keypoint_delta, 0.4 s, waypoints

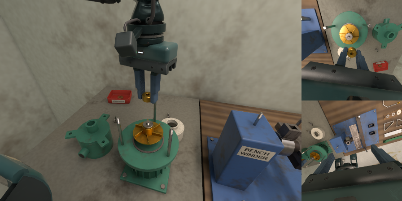R 329 36 206, 0 100 0, 93 0 -36, 110. L -7 169 269, 0 100 1, -86 0 51, 26. Base. Head 21 34. Camera 418, 0 57 82, 100 0 0

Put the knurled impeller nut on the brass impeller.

R500500500 L501535470521501482481500514 B500500500
